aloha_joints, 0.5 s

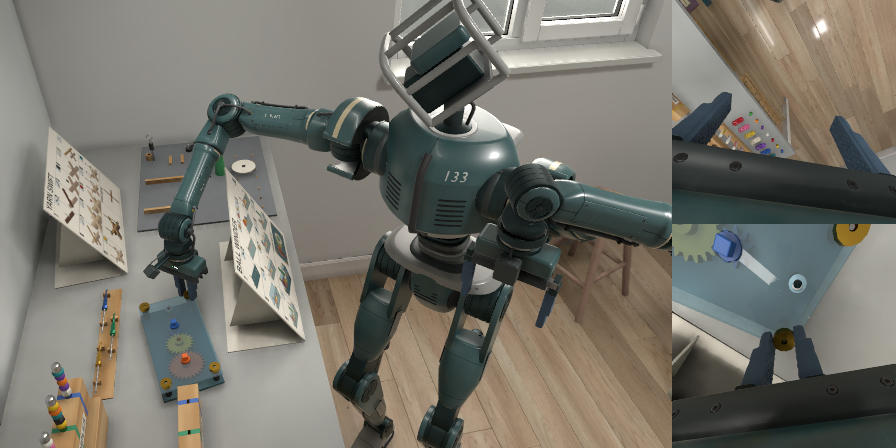R joints 80 81 -112 94 -95 59 6, 368 -486 838, 0 0 -100, 16 -99 0, 22. L joints 139 57 -105 109 -56 107 -124, 358 260 1249, 0 0 -100, -4 100 0, 110. Torso joints 447. Base. Camera 1054 414 1932, -65 -43 -63, -57 82 2
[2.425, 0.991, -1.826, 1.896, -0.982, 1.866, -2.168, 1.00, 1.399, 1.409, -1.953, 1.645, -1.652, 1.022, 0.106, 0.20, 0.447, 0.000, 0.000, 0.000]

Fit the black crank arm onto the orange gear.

[2.425, 0.992, -1.826, 1.896, -0.982, 1.866, -2.168, 1.00, 1.411, 1.422, -1.942, 1.658, -1.647, 1.046, 0.115, 0.29, 0.447, 0.000, 0.000, 0.000]
